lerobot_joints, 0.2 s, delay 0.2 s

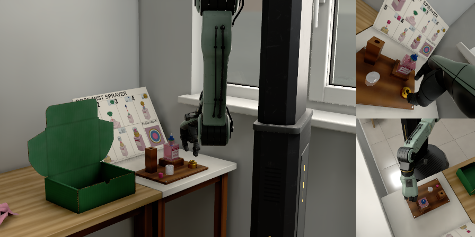R joints 70 6 96 18 -67 -35, 325 -471 83, -2 -7 -100, 79 -62 3, 29, tips 19 22 149, 20 88 150, 8 53 89, -13 48 79. Torso joints 744. Camera -366 1412 669, 36 -91 -22, -93 -37 1
{"j1.pos": 70.4, "j2.pos": 5.6, "j3.pos": 96.1, "j4.pos": 18.4, "j5.pos": -67.4, "j6.pos": -35.2, "grip.pos": 25, "thumb_x.pos": 19.5, "thumb_y.pos": 22.0, "thumb_z.pos": 148.9, "index_x.pos": 19.5, "index_y.pos": 88.0, "index_z.pos": 150.0, "middle_x.pos": 8.4, "middle_y.pos": 52.7, "middle_z.pos": 89.1, "ring_x.pos": -13.0, "ring_y.pos": 48.3, "ring_z.pos": 79.4, "t1.pos": 744.1}

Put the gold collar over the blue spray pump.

{"j1.pos": 72.1, "j2.pos": 6.6, "j3.pos": 93.6, "j4.pos": 20.2, "j5.pos": -68.8, "j6.pos": -34.4, "grip.pos": 25, "thumb_x.pos": 19.4, "thumb_y.pos": 23.6, "thumb_z.pos": 148.9, "index_x.pos": 19.5, "index_y.pos": 88.6, "index_z.pos": 150.0, "middle_x.pos": 7.4, "middle_y.pos": 52.7, "middle_z.pos": 89.8, "ring_x.pos": -13.6, "ring_y.pos": 48.3, "ring_z.pos": 79.9, "t1.pos": 744.1}
